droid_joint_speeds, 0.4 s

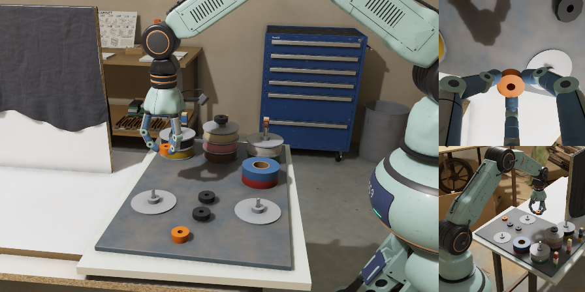R joints 1 43 76 1 56 -74, 595 -8 171, -1 1 -100, 30 95 1, 29, tips 0 -22 146, 19 10 146, -20 11 146. Torso joints 301. Base. Camera 411 840 554, 6 -91 -41, -100 -7 2

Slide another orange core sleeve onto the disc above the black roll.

[0.45, 0.02, -0.28, 0.05, 0.27, -0.47, 0.90, 0.000, 0.000, 0.000, 0.000, 0.000, 0.000, 0.000, 0.000, 0.000, 0.000, 0.000, 0.000, 0.000]
